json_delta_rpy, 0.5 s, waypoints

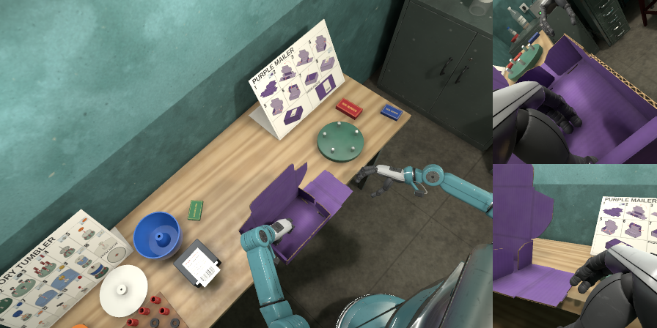R 475 -285 838, 25 67 -70, 94 0 34, 61, tips 15 9 125, 21 85 126, 4 85 125. L 575 61 817, -1 0 -100, -3 100 0, 43, tips 16 -18 124, 21 -75 125, 4 -77 125. Base. Camera 327 288 2067, 39 -24 -89, -69 -71 -11

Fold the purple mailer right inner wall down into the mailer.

{"right": {"position": {"x": 1.7, "y": -0.2, "z": -56.8}, "rotation": {"roll": 5.1, "pitch": 0.3, "yaw": 2.0}, "grip": 0.60, "thumb": {"thumb_x": 0.0, "thumb_y": 1.1, "thumb_z": 0.0}, "index": {"index_x": 0.0, "index_y": -2.0, "index_z": 0.0}, "middle": {"middle_x": 0.0, "middle_y": -1.0, "middle_z": 0.0}}, "left": {"position": {"x": -2.0, "y": 3.2, "z": -13.8}, "rotation": {"roll": 0.5, "pitch": 0.5, "yaw": 0.0}, "thumb": {"thumb_x": -0.9, "thumb_y": -0.2, "thumb_z": 0.1}, "index": {"index_x": 1.0, "index_y": -2.0, "index_z": 1.0}, "middle": {"middle_x": 0.1, "middle_y": -0.1, "middle_z": 1.0}}, "base": {"forward": -0.1, "left": 0.0, "turn_left": 0.0}}
